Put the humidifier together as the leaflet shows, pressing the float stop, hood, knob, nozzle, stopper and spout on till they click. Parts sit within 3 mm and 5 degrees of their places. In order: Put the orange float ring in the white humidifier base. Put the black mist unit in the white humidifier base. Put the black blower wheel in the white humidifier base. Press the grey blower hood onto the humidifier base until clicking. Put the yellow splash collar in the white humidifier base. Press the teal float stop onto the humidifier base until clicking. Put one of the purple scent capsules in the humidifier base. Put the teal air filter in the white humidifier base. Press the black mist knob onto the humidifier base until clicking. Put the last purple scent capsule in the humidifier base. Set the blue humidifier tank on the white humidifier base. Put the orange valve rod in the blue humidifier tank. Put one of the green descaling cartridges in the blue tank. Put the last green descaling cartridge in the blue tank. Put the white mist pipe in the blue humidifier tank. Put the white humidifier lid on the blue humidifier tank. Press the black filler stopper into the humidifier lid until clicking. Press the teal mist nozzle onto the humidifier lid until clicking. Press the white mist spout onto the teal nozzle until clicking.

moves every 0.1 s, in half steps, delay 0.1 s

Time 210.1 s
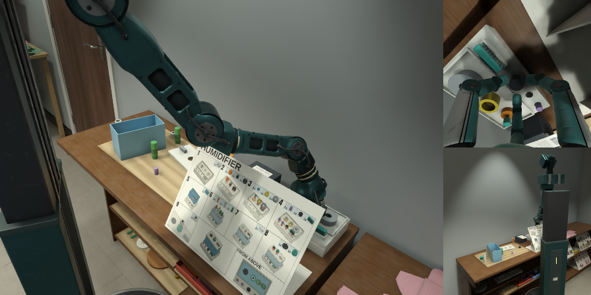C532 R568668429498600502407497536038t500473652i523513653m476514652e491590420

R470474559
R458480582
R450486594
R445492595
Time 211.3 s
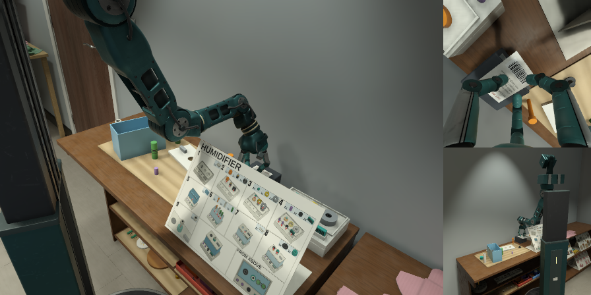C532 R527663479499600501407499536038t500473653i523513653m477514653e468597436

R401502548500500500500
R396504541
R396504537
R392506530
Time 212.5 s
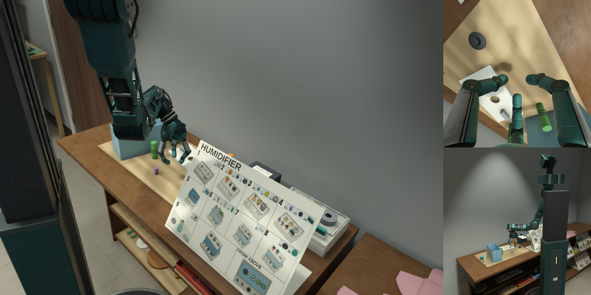C532 R458667496500600500407500536038t500473653i523513653m477514653e444600437

R418520507
R448528505
R474530502
R491522500
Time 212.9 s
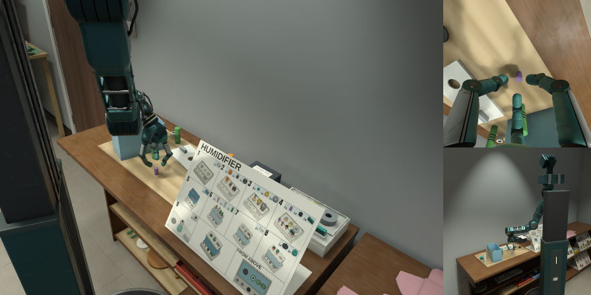C532 R446673498501600500407501536038t500473653i523513653m477514653e440598441

R500510500
R502504501
hold
hold
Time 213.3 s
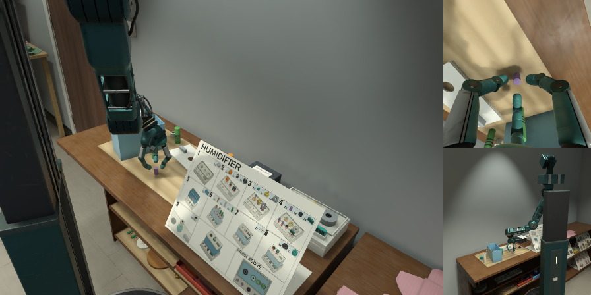C532 R446674498500600500407500536038t500473653i523513653m477514653e439598441

hold
R500506500t500505500i495497500m504497500
R500514500
R500518500t500505500i495497500m505497500
R500518500t500505500i495497500m505497500
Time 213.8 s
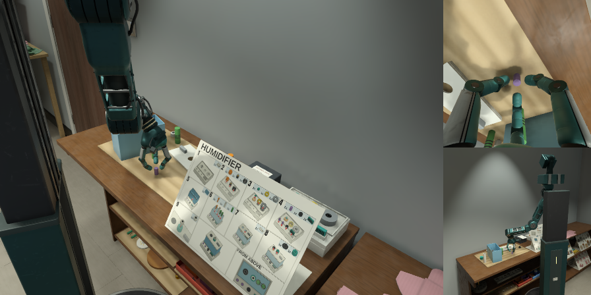C532 R446676498500600500407500536029t500477653i519511653m480512653e439598442

R498516499t500505500i495497500m505497500
R500512500t500505500i495497500m505497500
R500506500t500505500i495497500m505497500
Rt500505500i495497500m505497500
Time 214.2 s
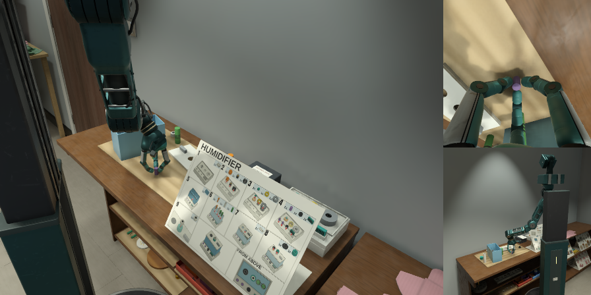C532 R446679498500600500407500536015t500484653i513508653m486508653e439597443

Rt500505500i494497500m505497500
Rt500504498i494497497m505497497
Rt500509494i487493491m512493492
Rt500515491i481489486m519489487
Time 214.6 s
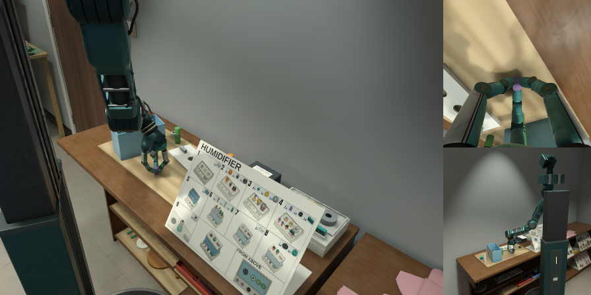C532 R446679498500600500407500536012t500485653i512507654m488507653e439597443

Ri481489487
hold
hold
R503482499
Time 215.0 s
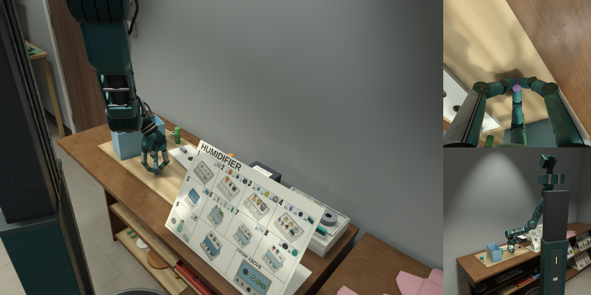C532 R446679498500600500407500536010t500486652i511506652m488507652e439597443

R509464500
R530458499500502500500
R555458499500504500500
R580462498500506500500
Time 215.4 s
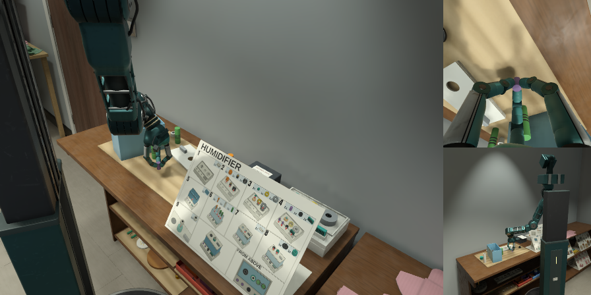C532 R452671498500600500407500537010t500486652i511506652m488507652e442599440

R596466497500508500500
R603472496500510500500
R606476495498510499500
R605478493498510499500
